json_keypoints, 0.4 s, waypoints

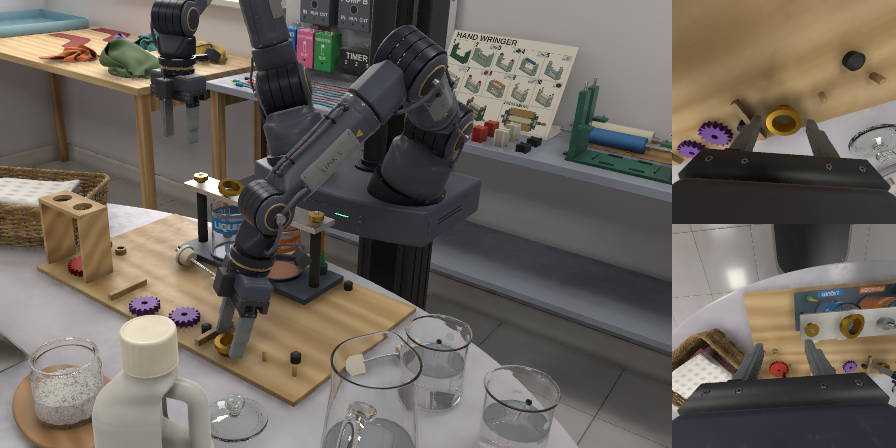R 378 -202 971, 0 0 -100, 0 100 0, 58. L 616 157 765, 23 -13 -96, 50 87 0, 64. Base. Camera 1292 822 1385, -75 -52 -41, -59 81 5
{"right": {"points": [378.0, -202.3, 1091.3, 378.3, -241.3, 971.2, 378.4, -162.9, 971.3]}, "left": {"points": [588.3, 172.9, 880.5, 636.7, 193.6, 764.6, 594.5, 120.5, 764.7]}, "base": [0.0, 0.0, 0.000]}

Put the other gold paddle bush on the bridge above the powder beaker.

{"right": {"points": [378.0, -202.0, 1091.1, 378.3, -241.1, 971.1, 378.4, -162.7, 971.1]}, "left": {"points": [589.0, 172.8, 879.9, 624.5, 171.4, 764.1, 607.8, 142.4, 764.1]}, "base": [0.0, -0.2, 0.000]}
